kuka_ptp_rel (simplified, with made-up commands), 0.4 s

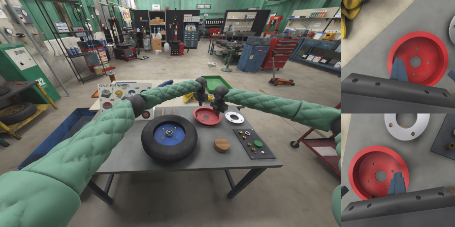R joints 77 58 -86 104 -114 88 -75, 795 -394 873, 15 -21 -97, -84 -54 -1, 0. L joints 80 -5 -86 54 -103 73 5, 929 -298 875, 14 -21 -97, -81 -59 0, 0. Torso joints 655. Base. Camera 151 -11 1425, 77 -3 -64, -5 -100 0

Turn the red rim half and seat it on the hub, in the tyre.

R: PTP_REL {A1 0.01, A2 0.05, A3 0.10, A4 0.02, A5 0.36, A6 -0.02, A7 -0.76}
R: GRIP(1.0)
L: PTP_REL {A1 0.02, A2 -0.08, A3 -0.06, A4 -0.08, A5 -0.06, A6 -0.13, A7 -0.46}
